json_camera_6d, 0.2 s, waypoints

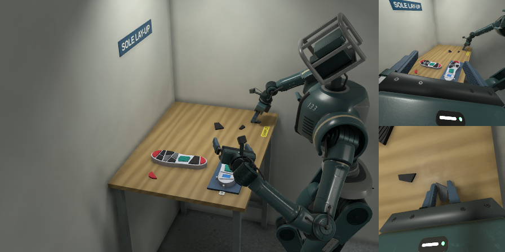R 350 -40 2436, -35 74 58, 36 -46 81, 25. L 148 66 1600, -13 -41 90, 96 19 23, 110. Base. Camera 1179, -4 -87 -49
{"right": {"position": [0.350, -0.040, 2.436], "rotation": [-0.863, -0.495, 0.101, 0.360, -0.463, 0.810], "gripper": 0.025}, "left": {"position": [0.148, 0.066, 1.600], "rotation": [0.265, -0.890, -0.372, 0.956, 0.190, 0.225], "gripper": 0.110}, "base": [0.000, 0.000, 0.000]}

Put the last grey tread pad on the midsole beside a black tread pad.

{"right": {"position": [0.349, -0.058, 2.426], "rotation": [-0.869, -0.484, 0.099, 0.353, -0.467, 0.811], "gripper": 0.021}, "left": {"position": [0.148, 0.066, 1.600], "rotation": [0.265, -0.890, -0.371, 0.955, 0.191, 0.225], "gripper": 0.110}, "base": [0.000, 0.000, 0.000]}
